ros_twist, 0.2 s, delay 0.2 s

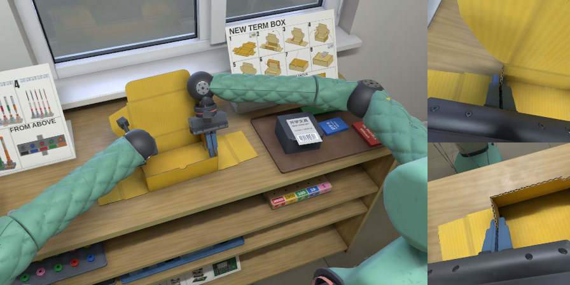R 674 157 41, -51 0 -86, 1 100 0, 2. L 742 384 46, 62 -1 -78, 0 -100 1, 2. Base. Camera -72 435 901, 65 -24 -72, -34 -94 1

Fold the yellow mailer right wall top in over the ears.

right_twist: {linear: {x: 0.004, y: 0.000, z: 0.000}, angular: {x: 0.00, y: 0.00, z: 0.03}}
right_gripper: {position: 0.000}
left_twist: {linear: {x: -0.013, y: -0.004, z: -0.004}, angular: {x: 0.01, y: -0.23, z: 0.02}}
left_gripper: {position: 0.000}
cmd_vel: {linear: {x: 0.000, y: 0.000}, angular: {z: 0.00}}
